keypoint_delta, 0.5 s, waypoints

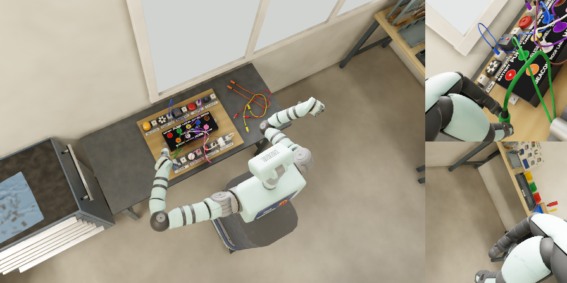R 728 1635 765, 16 97 -20, 79 0 61, 11, tips 13 23 104, 13 55 105, 5 37 62. L -127 1720 515, 5 100 1, 19 0 -98, 0, tips 13 -31 104, 15 -50 106, 6 -38 52. Base. Camera 2694, 7 94 33, 100 -7 0

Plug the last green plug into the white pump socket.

R499500499504499504497499498t500500500i499501500m500500500 L507540504627452526629452517t503477490i502523490m500500500 B500500500
